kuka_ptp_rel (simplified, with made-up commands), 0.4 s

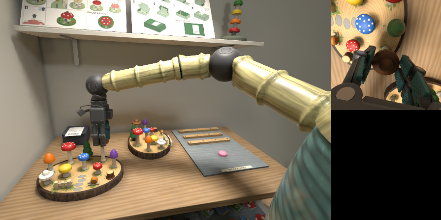R joints 109 2 67 71 -64 -77 -6, 818 189 138, 0 0 -100, 92 -38 0, 52. Torso joints 598. Base. Camera 99 239 480, 86 -42 -29, -42 -90 4

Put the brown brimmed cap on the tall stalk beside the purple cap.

PTP_REL {A1 -0.47, A2 -0.21, A3 -0.59, A4 0.25, A5 -0.20, A6 0.89, A7 0.26}
GRIP(42.2)
